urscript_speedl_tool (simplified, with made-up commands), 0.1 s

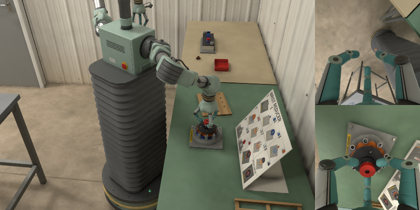R 218 1004 1215, -1 100 0, 92 1 -39, 44, tips 0 -30 133, 26 15 132, -26 15 133. L -145 769 1981, 0 100 0, 87 0 -50, 45, tips 0 31 147, 27 -15 147, -27 -15 147. Base. Camera 1965, -2 59 81, 100 4 0

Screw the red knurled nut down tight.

right: speedl(in_tool([0.002, 0.004, 0.006, 0.00, 0.01, -0.31]), a=5)
right: rq_move(193)
right: set_thumb([0.000, 0.010, 0.000])
right: set_index([0.000, 0.000, 0.000])
right: set_middle([0.010, -0.010, 0.000])
left: speedl(in_tool([0.000, 0.000, 0.000, 0.00, 0.00, 0.00]), a=5)
left: rq_move(174)
left: set_thumb([0.000, 0.000, 0.000])
left: set_index([0.000, 0.000, 0.000])
left: set_middle([0.000, 0.000, 0.000])
set_base([0.000, 0.000, 0.00])
